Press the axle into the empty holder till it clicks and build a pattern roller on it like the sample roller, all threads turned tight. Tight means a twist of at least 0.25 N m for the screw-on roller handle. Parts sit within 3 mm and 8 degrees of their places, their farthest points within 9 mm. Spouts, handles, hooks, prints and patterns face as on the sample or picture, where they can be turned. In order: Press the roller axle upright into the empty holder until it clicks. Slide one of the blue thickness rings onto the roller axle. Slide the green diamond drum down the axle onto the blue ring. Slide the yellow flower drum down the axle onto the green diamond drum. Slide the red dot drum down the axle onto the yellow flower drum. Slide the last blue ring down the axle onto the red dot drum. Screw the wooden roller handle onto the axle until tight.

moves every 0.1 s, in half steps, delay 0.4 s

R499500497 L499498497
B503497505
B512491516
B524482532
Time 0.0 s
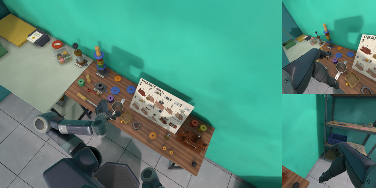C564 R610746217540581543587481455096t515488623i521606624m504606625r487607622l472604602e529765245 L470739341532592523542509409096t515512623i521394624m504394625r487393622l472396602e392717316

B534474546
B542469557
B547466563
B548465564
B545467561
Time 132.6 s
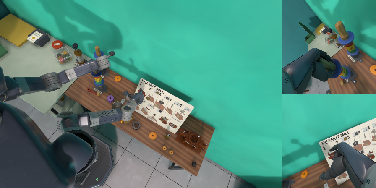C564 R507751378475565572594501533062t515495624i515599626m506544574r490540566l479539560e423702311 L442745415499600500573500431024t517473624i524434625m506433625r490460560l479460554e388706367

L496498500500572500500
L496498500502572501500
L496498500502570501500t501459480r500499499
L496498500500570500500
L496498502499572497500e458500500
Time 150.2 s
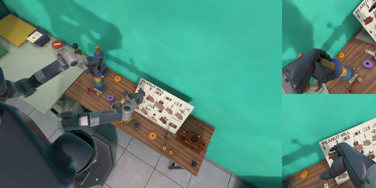C564 R507751378475565572595501533062t515495624i515599626m506544574r490540566l479539560e423703311 L441745415500600500425500434043t515482624i523424626m506424625r490460566l479461560e355713361

hold
hold
hold
L499498497500502500500t500492500i500510499m500508500
L499498497500504500500t500488500i500514499m500511500
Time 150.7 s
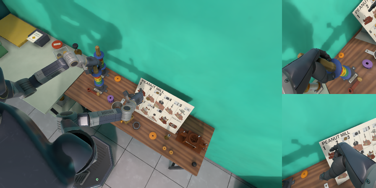C564 R507751378475565572595501533062t515495624i515599626m506544574r490540566l479539560e423703311 L441745415500600500425500434043t515482624i523424626m506424625r490460566l479461560e355713362

L499498497500506500500t500489500i500513499m500512500
L499498497500508500500t500501500i501500500m500504500
L499500497500508500500t501484495i499506497m500505497r500500499l500500499
L499500497500510500500t503468489i498514495m499511494r500500497l501500497
L499498497500514500500t502469489m499512494e491490511
L499498497501518498500t502469488i498515495m500513494r500500497l501499497
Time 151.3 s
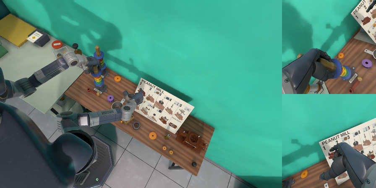C564 R507751378475565572595501533062t515495624i515599626m506544574r490540566l479539560e423703311 L441745415500600500422500437029t515477625i524433626m506433626r490460566l479461560e354713362

L501498498501524498500t502466486i497518494m500515493r500500497l501500497
L501498498500528500500t502463483i497520493m500517492l500500498
L501498498500536500500t503461482i497521493m499518492r500500497l500500498
L501498498500544500500l500500498
L501498498500554500500r500499497l500499498
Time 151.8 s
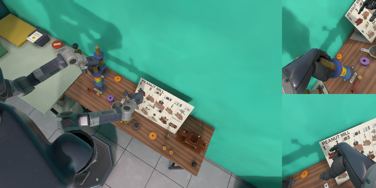C564 R507751378475565572594501533062t515495624i515599626m506544574r490540566l479539560e423702311 L441745415500600500414501449026t517474624i524433625m506433625r490460562l479460556e352711364

L501498498500564500500
L501498498500570500500
L502498497500572500500t501462482i496521492r500499499l500499499
L502498497500572500500
L500498496500570500500t498462482i497522492m501517492l500499499e543454548
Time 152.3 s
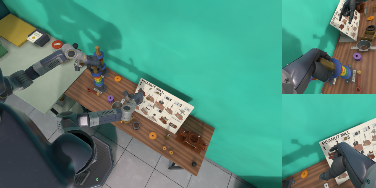C564 R507751378475565572595501533062t515495624i515599626m506544574r490540566l479539560e423702311 L441745415500600500400500492025t518473624i525433625m505434624r490459558l479460553e352705372

L500498496500570500500r499499499l500499499
L500498496500568500500
L501496494500552500500t495462482r499499499
L500496493500536500500
L499498494500498500500
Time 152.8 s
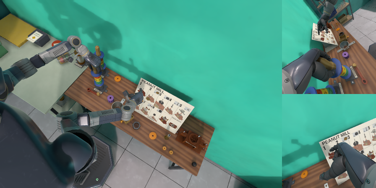C564 R507751378475565572595501533062t515495624i515599626m506544574r490540566l479539560e423702311 L441746415500600500416500554025t521473624i524433625m505434624r490458557l478458551e361694384

Li496523491m500514493r500499500
hold
hold
hold
L498496492502512501500
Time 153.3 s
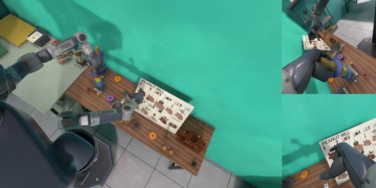C564 R507751378475565572594501533062t515495624i515599626m506544574r490540566l479539560e423702311 L442746415501600499427501569024t515473623i524432625m506435624r489458556l478458551e367691387

L496494491503522502500
L496494491502526504500
L496494491501526503500
L499496494500500500500
L497496493
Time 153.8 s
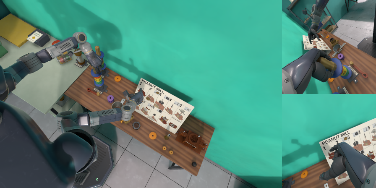C564 R507751378475565572595501533062t515495624i515599626m506544574r490540566l479539560e423702311 L442745415501600500432500574024t515473623i523432625m505436624r490457556l478458551e368690387

hold
hold
hold
L497496493502504501500
L497496493502512501500t500463483i498525491
